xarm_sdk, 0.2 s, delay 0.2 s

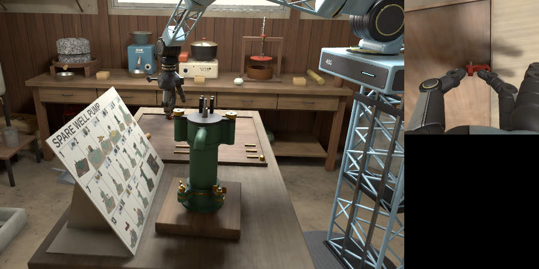R 684 -438 931, -1 0 -100, -42 -91 0, 25, tips 0 -26 176, 30 122 159, 0 23 178, -30 124 157. Base. Camera 859 985 1392, -21 -90 -37, -98 21 2
arm.set_servo_cartesian([683.7, -438.5, 931.2, 179.9, 0.4, -24.6])
arm.set_gripper_position(142)
arm.move_thumb(0.0, -25.6, 175.9)
arm.move_index(30.3, 122.3, 159.2)
arm.move_middle(0.0, 23.1, 178.0)
arm.move_ring(-30.3, 124.3, 156.7)
base.move(0.0, 0.0, 0.0)

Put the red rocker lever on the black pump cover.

arm.set_servo_cartesian([683.0, -437.8, 922.3, 179.9, 0.2, -24.7])
arm.set_gripper_position(137)
arm.move_thumb(0.0, -24.6, 176.0)
arm.move_index(30.3, 125.6, 156.7)
arm.move_middle(0.0, 22.3, 178.1)
arm.move_ring(-30.3, 124.4, 156.6)
